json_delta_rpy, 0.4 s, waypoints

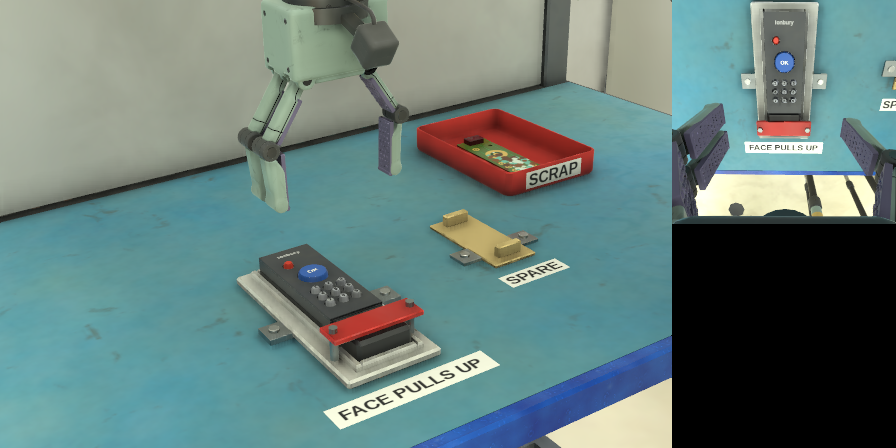R 666 227 1019, 0 1 -100, -8 -100 -1, 100. Camera 65 623 1319, 75 -50 -43, -57 -82 -5

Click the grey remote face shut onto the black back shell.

{"arm": {"position": {"x": 0.3, "y": 1.0, "z": 1.4}, "rotation": {"roll": -0.1, "pitch": 0.1, "yaw": 0.0}}}
